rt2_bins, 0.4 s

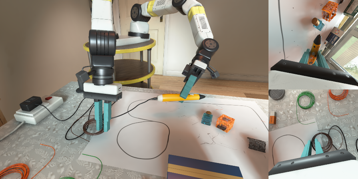R 791 -419 35, 20 -19 -96, -71 -71 0, 15. L 828 -114 69, 33 -80 -51, 55 -27 79, 31. Camera 1188 -504 368, -79 41 -46, 48 88 -4

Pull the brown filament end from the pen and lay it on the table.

0 149 165 131 128 128 128 236 128 128 128 128 128 128 255
